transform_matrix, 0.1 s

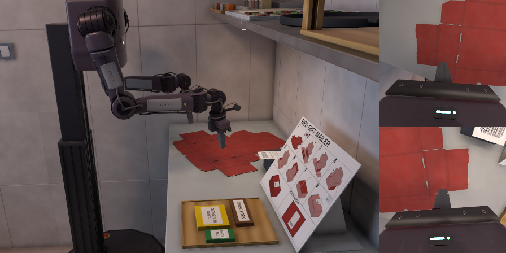R 527 -129 101, 14 6 -99, 34 -94 0, 0. L 408 201 103, 15 5 -99, 34 -94 0, 0. Base. Camera 347 -1557 680, 3 94 -33, 100 -4 -3
right matrix: 0.929 0.340 0.145 0.527 0.336 -0.940 0.055 -0.129 0.155 -0.003 -0.988 0.101; gripper: 0.000
left matrix: 0.927 0.344 0.151 0.408 0.340 -0.939 0.052 0.201 0.159 0.003 -0.987 0.103; gripper: 0.000
base: 0.000 0.000 0.000

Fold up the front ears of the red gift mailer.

right matrix: 0.935 0.348 0.064 0.528 0.348 -0.937 0.022 -0.128 0.068 0.002 -0.998 0.062
left matrix: 0.936 0.344 0.072 0.409 0.343 -0.939 0.026 0.203 0.077 0.000 -0.997 0.062
